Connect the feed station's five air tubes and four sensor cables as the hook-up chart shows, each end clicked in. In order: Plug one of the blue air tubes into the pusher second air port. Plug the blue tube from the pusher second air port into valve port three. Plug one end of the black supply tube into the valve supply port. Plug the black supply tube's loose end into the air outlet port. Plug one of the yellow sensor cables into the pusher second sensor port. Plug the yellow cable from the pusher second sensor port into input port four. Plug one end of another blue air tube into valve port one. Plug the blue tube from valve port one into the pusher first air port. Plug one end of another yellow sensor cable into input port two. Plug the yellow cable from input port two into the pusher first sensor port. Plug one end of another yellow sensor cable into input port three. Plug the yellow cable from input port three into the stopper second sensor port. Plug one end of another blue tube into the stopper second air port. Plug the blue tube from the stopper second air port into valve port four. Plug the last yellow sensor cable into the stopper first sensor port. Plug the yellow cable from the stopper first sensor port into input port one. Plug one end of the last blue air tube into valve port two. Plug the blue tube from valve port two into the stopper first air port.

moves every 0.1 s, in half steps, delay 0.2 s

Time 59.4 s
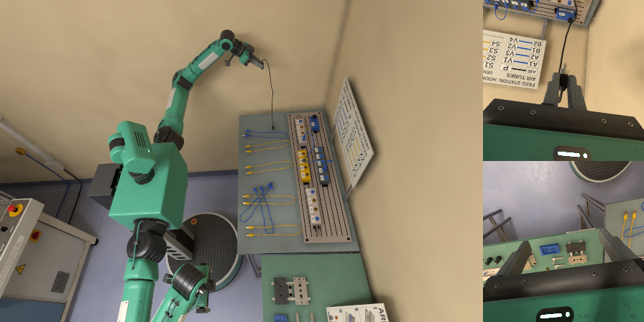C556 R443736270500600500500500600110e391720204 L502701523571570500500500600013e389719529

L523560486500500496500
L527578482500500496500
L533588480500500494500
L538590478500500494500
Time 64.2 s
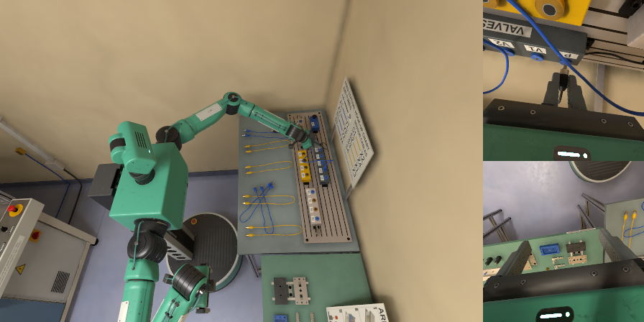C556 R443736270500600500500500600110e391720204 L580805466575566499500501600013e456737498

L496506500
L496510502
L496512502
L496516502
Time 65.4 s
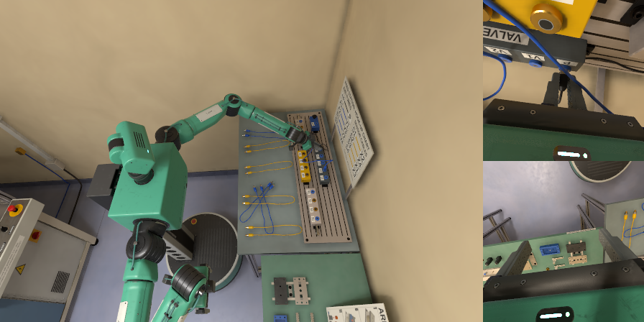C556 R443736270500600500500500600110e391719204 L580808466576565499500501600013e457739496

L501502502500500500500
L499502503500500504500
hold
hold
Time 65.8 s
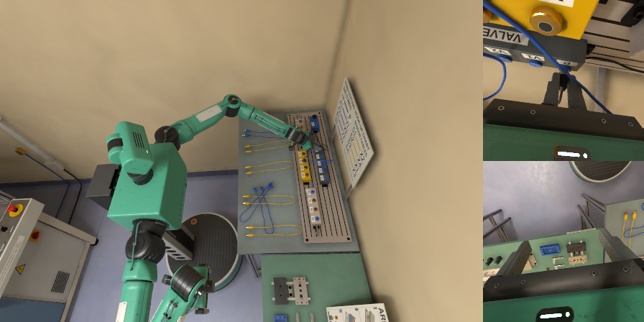C556 R443736270500600500500500600110e391719204 L580808466577564499500501600013e457739497

hold
hold
L496502502
L494500500501498502500
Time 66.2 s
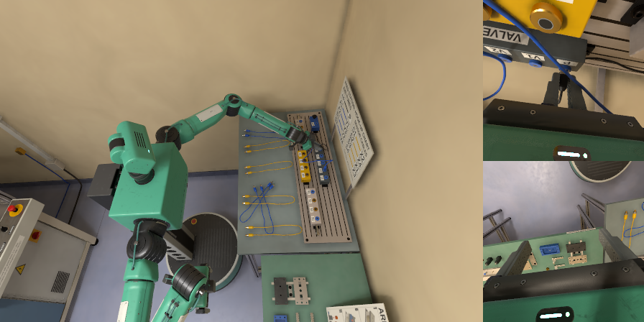C556 R443736270500600500500500600110e391719204 L580808466576565499500501600013e457739497

L494496500
L496498500
L496500500
hold
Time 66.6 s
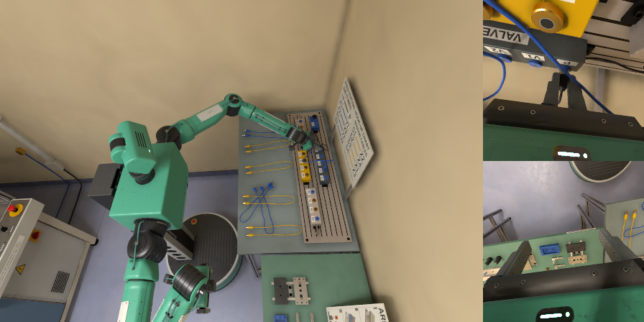C556 R444736270500600500500500600110e390719204 L580808466576565500500501600013e457739497

L494502502
hold
hold
L498498501500500500500
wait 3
L496500502501498502518
L492500501503498501500
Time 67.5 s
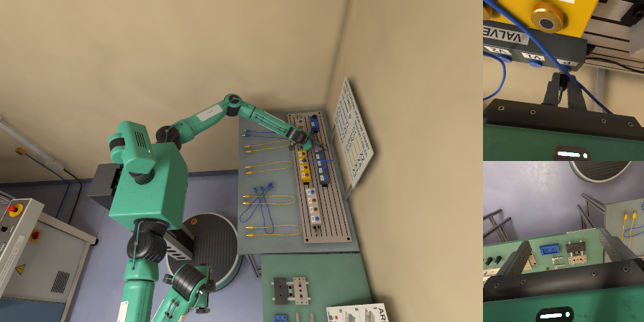C556 R443736270500600500500500600110e390719204 L580808466576565499500501600013e457739497

L483488501
L475474502501500502500
L464456502500500504500
L451442501500500506500
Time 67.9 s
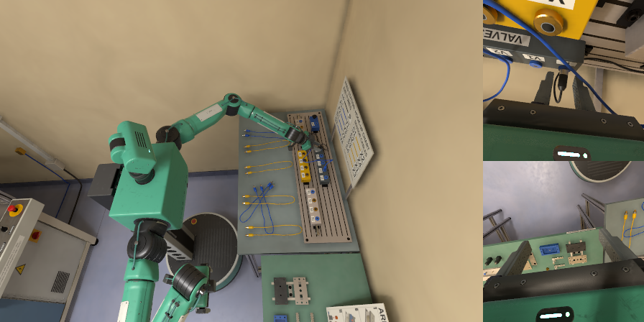C556 R444736270500600500500500600110e391719204 L578807466575566501499500600031e456739498

L440428501500500511500
L434422503499500518500e466446533
Re504500500 L434428514500504526500
L435444525500508532500e473452524
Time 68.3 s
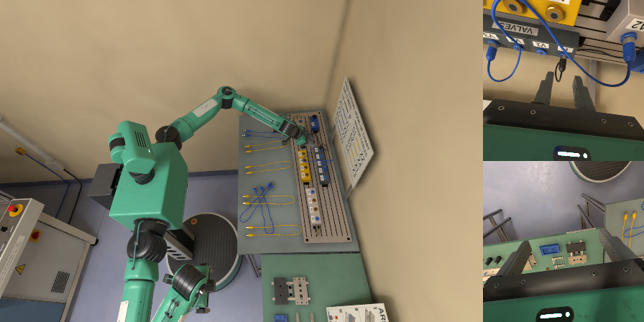C556 R443736270500600500500500600110e390719204 L566792467569572501499500600031e447729507

L442472533502512536500
L455484538502514536500
L457500544503514538500
L460500545503514538500
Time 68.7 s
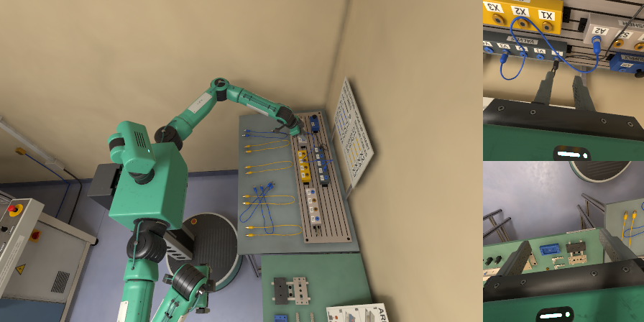C556 R443736270500600500500500600110e391719204 L555785472553585498505499600031e443722511

L459504543505514537500
L461504542506514534500
L462504544508514536500
L462502544508514536500
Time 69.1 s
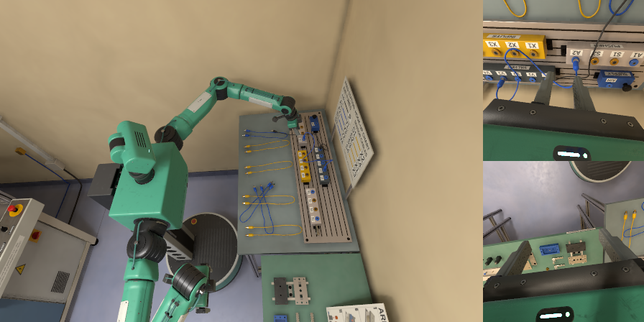C556 R443736270500600500500500600110e391719204 L547785481528596495516500599031e443720511

L461504542508512536500
L460506545510512535500
L460508545512514534500e528494478
L462512544512514534500e531494474
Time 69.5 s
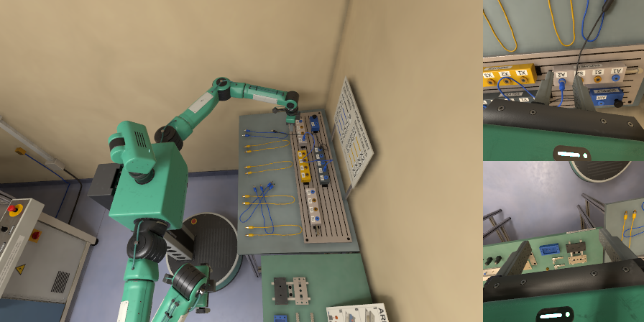C556 R443736270500600500500500600110e391719204 L539787490503600499526500597031e446720508

L459520543512514534500
L459530543514514533500
L460536545516514533500
L462538544516514533500
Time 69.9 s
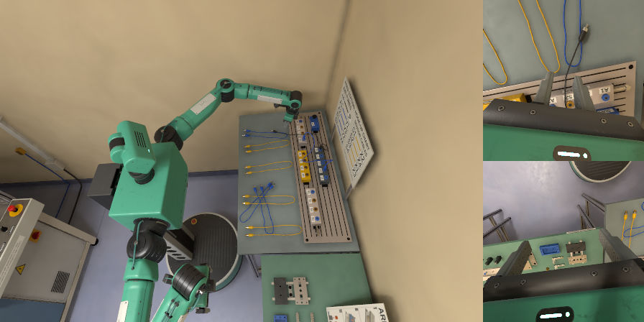C556 R443736270500600500500500600110e390719204 L531790499478597508536500593031e451719504

L459542543516514533500
L459544543517514532500
L461546542517514532500
L464548539516514528500
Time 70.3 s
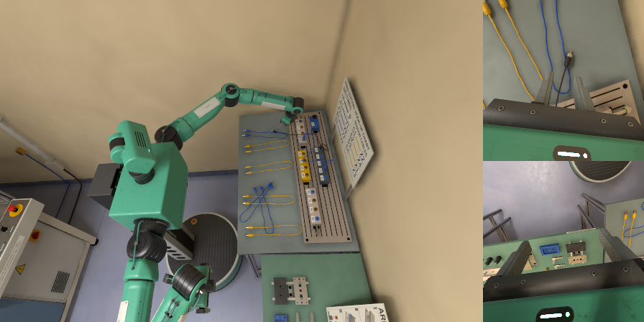C556 R443736270500600500500500600110e390719204 L523799509457588522546500589031e456723499

L471554529513510521500
L479556522511508515500
L488546514e521530472
L493532505503502503500
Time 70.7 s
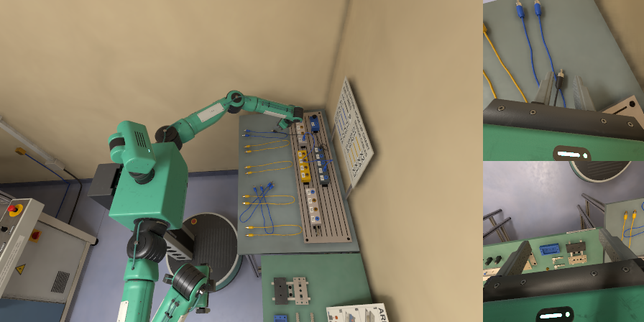C556 R443736270500600500500500600110e390719204 L517811516445576535553500585031e461731494

L496514502
hold
hold
hold
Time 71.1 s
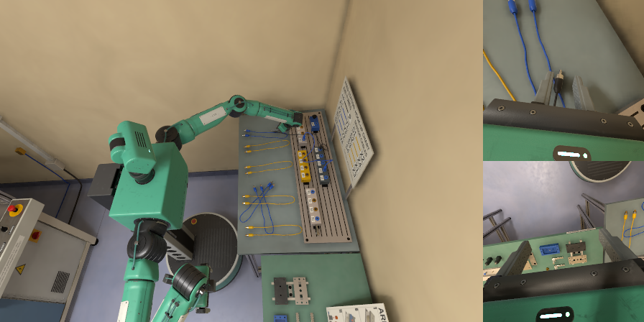C556 R443736270500600500500500600110e390719204 L515817517443573537555500584031e463736490

hold
hold
L499498498
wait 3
L496502500499502498500
L495504498498502494500
L495506498495502493500
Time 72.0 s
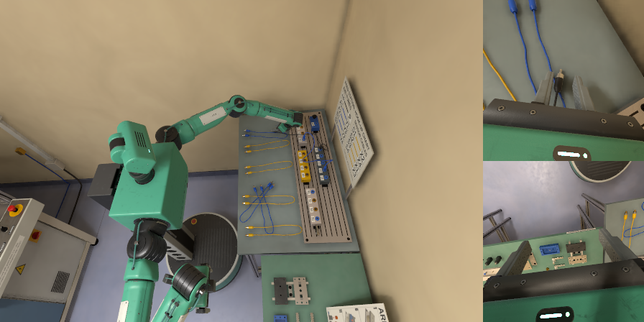C556 R443736270500600500500500600110e390719204 L516817517443573537555500584031e463736490

L495506498494502492500
L497508497494502492500
L497510497494502492500
L496516500496502495500
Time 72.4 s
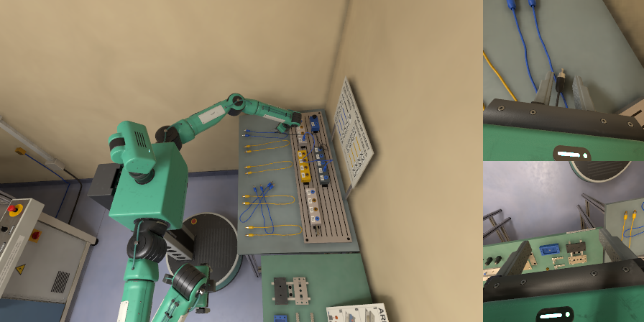C556 R443736270500600500500500600110e390719204 L515819516447577536556499583031e460735493

L496520500497502497500
L497520499
L497518499
L497510499
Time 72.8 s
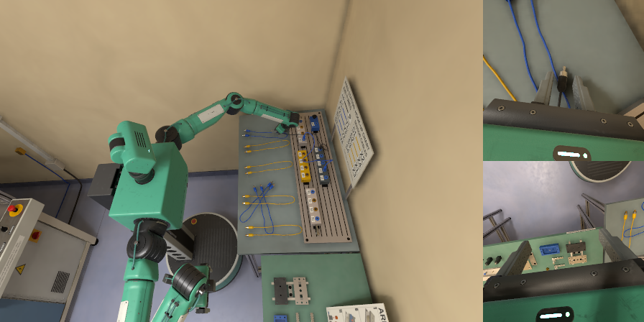C556 R443736270500600500500500600110e390719204 L515822516451580535557500582031e459735495

hold
L498498501
L498498501500500500468
hold
hold
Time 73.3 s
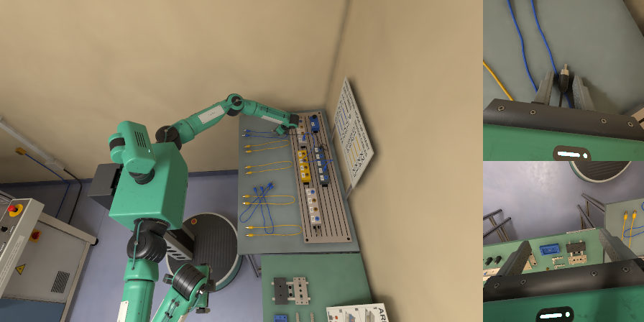C556 R443736270500600500500500600110e390719204 L515825516451580534557500582031e459737495

hold
hold
hold
L499490498499500498500
L501476497498500496500
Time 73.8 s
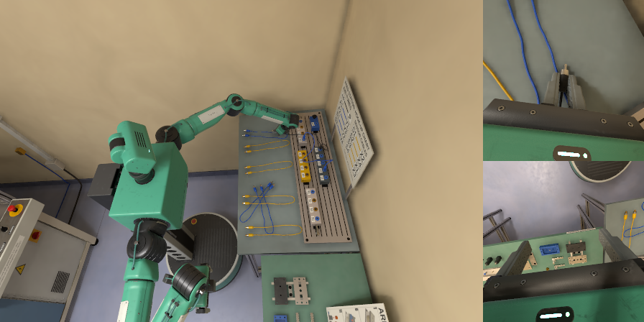C556 R443736270500600500500500600110e390719204 L515825516451580534557500582013e459737494

L506456498497496493500
L511440495494494490500
L518432491489490483500
L527434487484488476500e479462524
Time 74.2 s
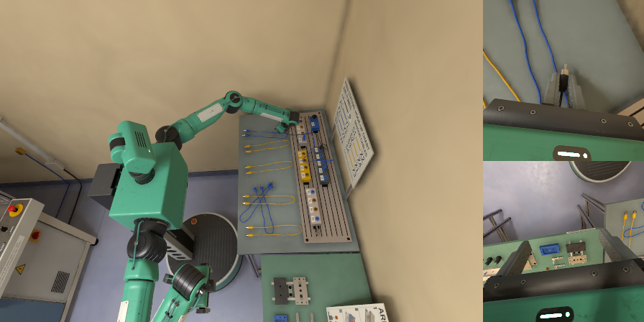C556 R443736270500600500500500600110e390719204 L516818516453582532556499583013e457734497

L533440484481486471500e479466524
L536444483483484468500e477472523
L538450482483484468500
L539456484485484469500
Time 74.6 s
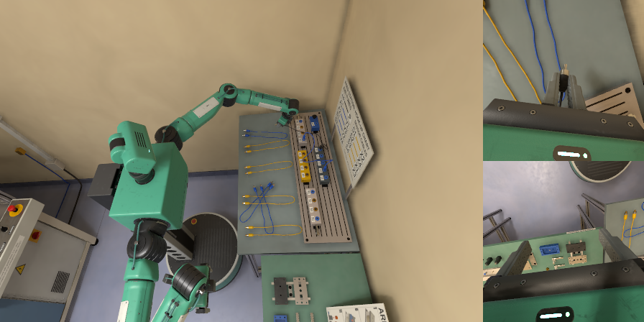C556 R443736270500600500500500600110e391720204 L523805513467593519548499588013e452726503

L543462482485484469500
L549468478486484467500
L551476477488484466500
L553480476488486466500
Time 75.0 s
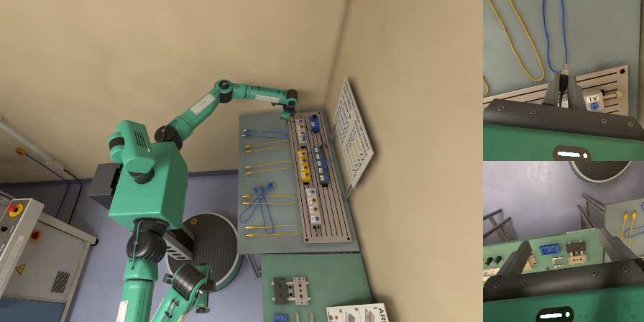C556 R443736270500600500500500600110e390719204 L532796509488599505537500593013e448723507

L555480475488486466500
L555480475490484465500e496498506
L555480475492484464500
L555478475492486464500
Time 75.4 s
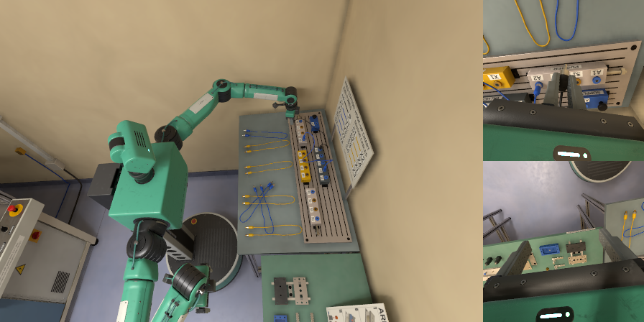C556 R443736270500600500500500600110e390719204 L544792504512599497526500596013e445723509

L554478473492486464500
L553480476494484464500
L555484482496484465500
L558486489496486465500
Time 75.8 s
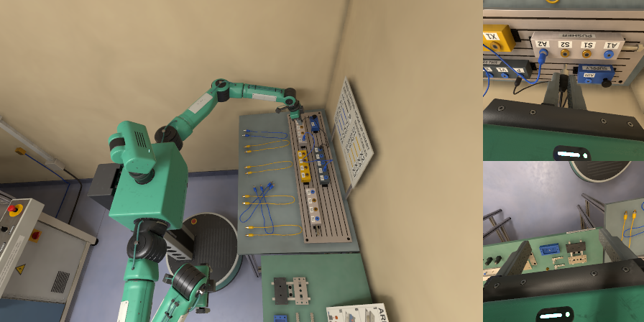C556 R443736270500600500500500600110e391719204 L556788499537593494515500599013e444723510

L560496510496486465500e511512491
L565510542499486466500
L564524566499488472500
L556538578502490478500
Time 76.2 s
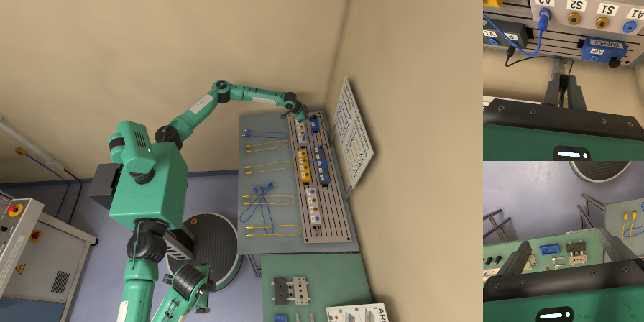C556 R443736270500600500500500600110e390719204 L571787500562579498503500600013e445726509

L545544572501492482500
L533546558501494487500
L521542539501496491500
L509536522502498495500
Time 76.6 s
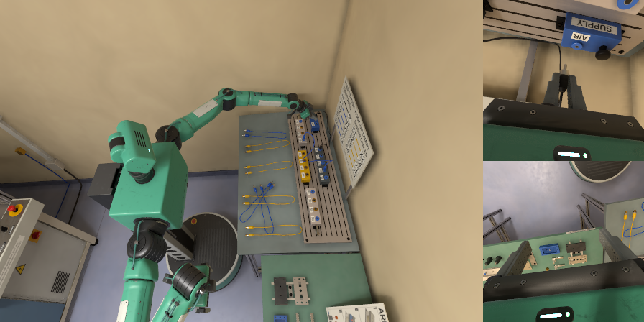C556 R444736270500600500500500600110e390719204 L581795514571571501497501600013e450734504

L502522510
L499508503
hold
hold
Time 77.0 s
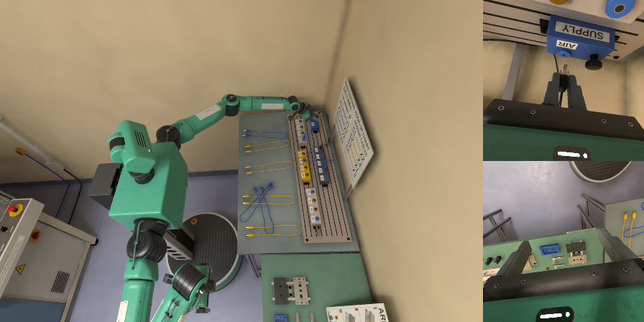C556 R443736270500600500500500600110e390719204 L583802518573568503496500600013e454741499

hold
L496500500
L497504497501500502500
L495508493500500504500
L495508493500500506500
L494508496
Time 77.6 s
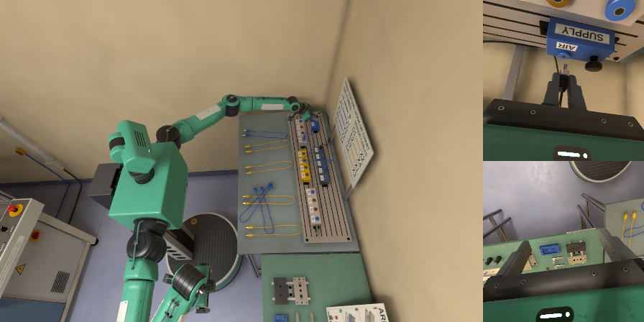C556 R443736270500600500500500600110e390719204 L583803518573569503496500600013e454741498

L495508498
L495508498
L497504499
L502502499
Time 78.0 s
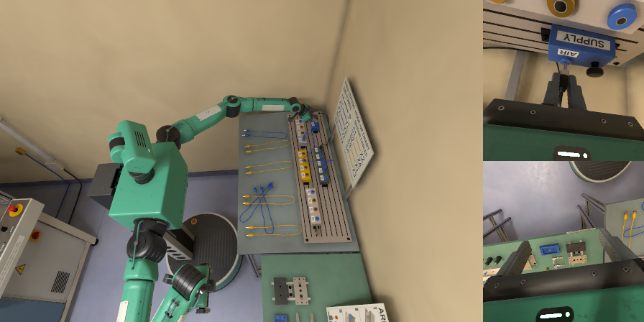C556 R443736270500600500500500600110e390719204 L582805517571571503496500600013e455742497

L504502498
L502504499
L499506498
L497512499
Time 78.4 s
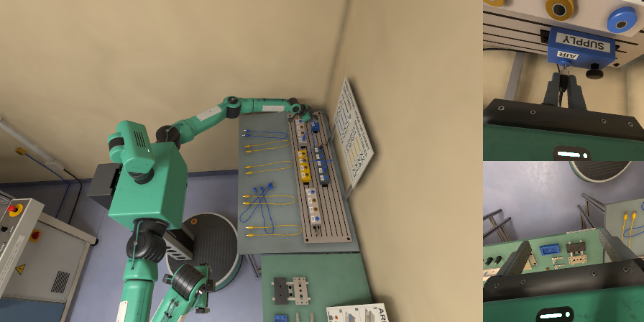C556 R443736270500600500500500600110e390719204 L583806517571571503496499600013e456743496

L497516499
L497520499
L497526499499500503500
L497530499
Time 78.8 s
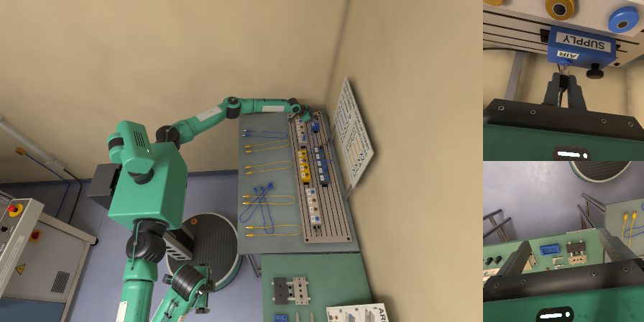C556 R443736270500600500500500600110e390719204 L583806517572570503496499600013e456743496

L496534500
L496540500
L502504504500500500500
hold
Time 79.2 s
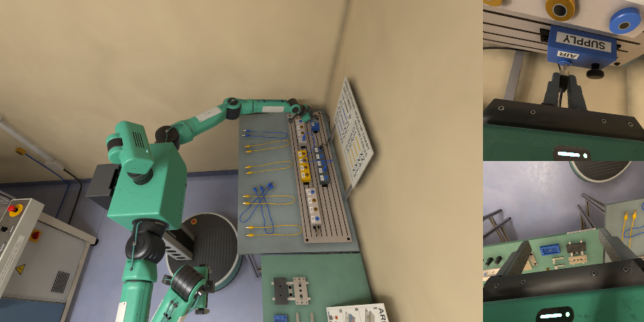C556 R443736269500600500500500600110e391719204 L583806517573568504496499600014e456745495

hold
hold
hold
hold
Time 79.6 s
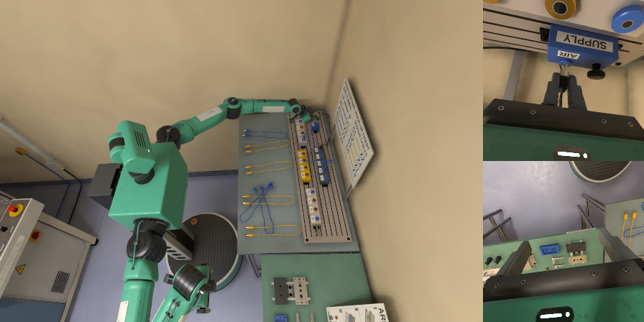C556 R444736270500600500500500600110e391719204 L584806517573569503496500600014e456744496

L497498503
L497494503
L497496503
L496500502
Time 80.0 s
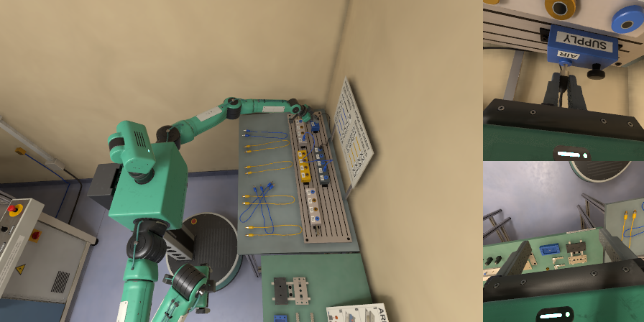C556 R443736270500600500500500600110e390719204 L584806517573569503496500600013e456744496

hold
hold
hold
L496492502
L496484502
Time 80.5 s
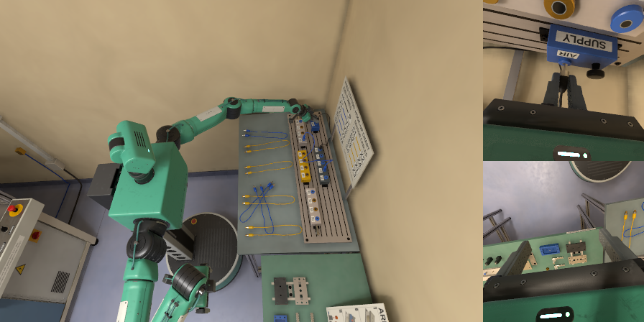C556 R443736270500600500500500600110e390719204 L584806517573568503496500600013e456744496

L496478502
L497478499
hold
hold
